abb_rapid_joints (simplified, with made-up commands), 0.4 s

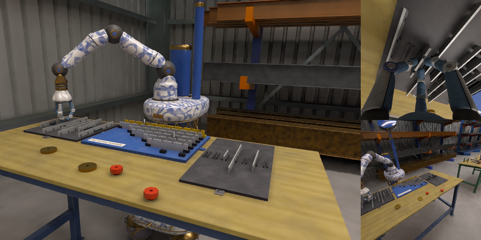R joints 47 51 0 79 0 49 -137, 437 -407 895, 0 0 -100, 0 100 0, 17, tips 0 -17 147, 15 8 146, -14 8 147. Torso joints 589. Base. Camera 1382 629 1207, -90 -36 -23, -38 93 3
MoveAbsJ [47.3,51.5,0.0,79.3,0.3,49.3,-137.2], v10, fine, tool0;
g_MoveTo 17.1;
Set_thumb [0.0,-16.6,146.6];
Set_index [14.5,8.2,146.5];
Set_middle [-14.0,8.4,146.6];
Set_torso [589.2];
Set_base [0.0,0.0,0.0];

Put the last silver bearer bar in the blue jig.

MoveAbsJ [47.3,51.8,0.0,79.3,0.3,48.9,-137.2], v10, fine, tool0;
g_MoveTo 12.2;
Set_thumb [0.0,-11.6,146.6];
Set_index [10.5,6.2,146.5];
Set_middle [-10.0,5.4,146.6];
Set_base [0.1,-0.1,0.0];
